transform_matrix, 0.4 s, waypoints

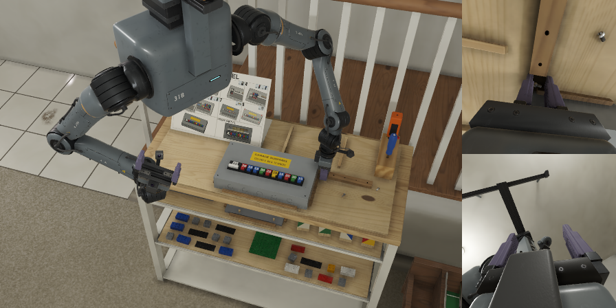R 240 -246 580, 38 0 92, 73 61 -30, 94. L 245 463 24, 0 0 -100, 55 -83 0, 25. Base. Camera 1145 -676 1625, -56 41 -72, 62 78 -3
right matrix: 0.569 0.727 0.384 0.240 -0.789 0.615 0.004 -0.246 -0.233 -0.305 0.923 0.580; gripper: 0.094
left matrix: 0.833 0.553 -0.001 0.245 0.553 -0.833 0.000 0.463 -0.001 0.000 -1.000 0.024; gripper: 0.025
base: 0.000 0.000 0.000

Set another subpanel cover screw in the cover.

left matrix: 0.833 0.554 -0.001 0.245 0.554 -0.833 0.000 0.463 -0.001 -0.001 -1.000 0.024; gripper: 0.014
